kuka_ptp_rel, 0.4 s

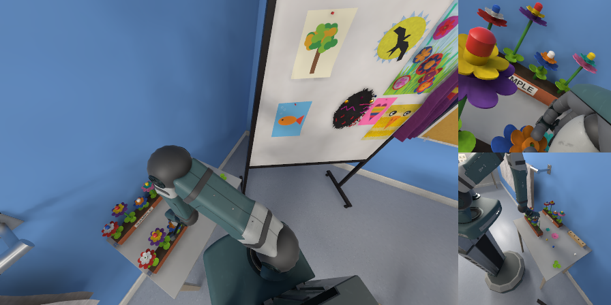R joints -46 51 130 -40 16, 352 337 125, -8 16 -98, 83 55 2, 4, tips 18 33 106, 19 59 108, 7 44 65. Torso joints 811. Base. Camera 15 148 962, 64 -21 -74, -32 -95 0

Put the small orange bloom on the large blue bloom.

PTP_REL {A1 0.05, A2 1.12, A3 -0.47, A4 -0.64, A5 -0.04}
GRIP(0.0)
